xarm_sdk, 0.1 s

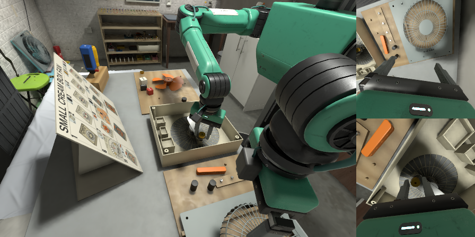R 569 74 855, 0 0 -100, 63 -77 0, 35. L 687 351 1015, 0 1 -100, 57 82 1, 110. Base. Camera 874 393 1302, -39 -64 -66, -89 45 8
right.set_servo_cartesian([568.7, 74.1, 855.2, 180.0, 0.3, 39.4])
right.set_gripper_position(272)
left.set_servo_cartesian([686.6, 350.9, 1015.4, 179.6, -0.4, 145.3])
left.set_gripper_position(850)
base.move(0.0, 0.0, 0.0)

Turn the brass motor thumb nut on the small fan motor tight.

right.set_servo_cartesian([568.8, 74.4, 854.9, 180.0, 0.3, 69.2])
left.set_servo_cartesian([686.5, 351.0, 1015.4, 179.5, -0.4, 145.3])
base.move(0.1, 0.1, 0.0)
